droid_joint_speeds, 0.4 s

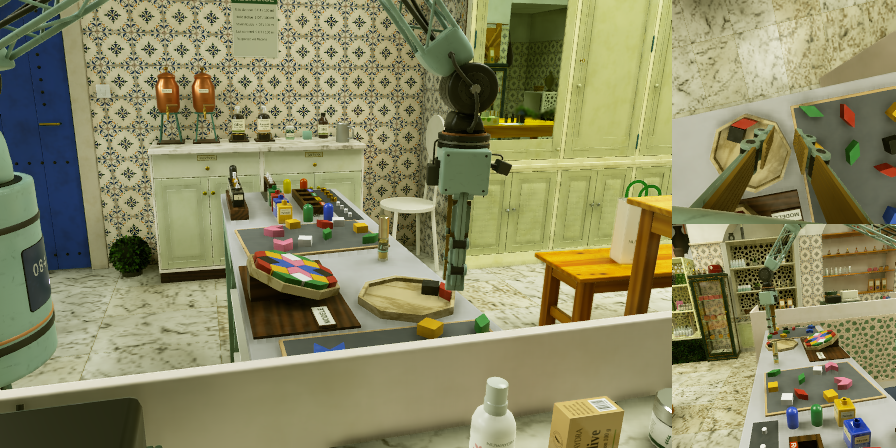R joints 12 55 87 1 38 7, 894 -184 843, 0 1 -100, -34 -94 -1, 39. Torso joints 165. Camera 449 -1046 1204, 23 93 -27, 97 -24 1

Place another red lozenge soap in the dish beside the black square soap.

[0.22, 0.04, -0.11, 0.00, 0.06, -0.48, 0.78, 0.000]
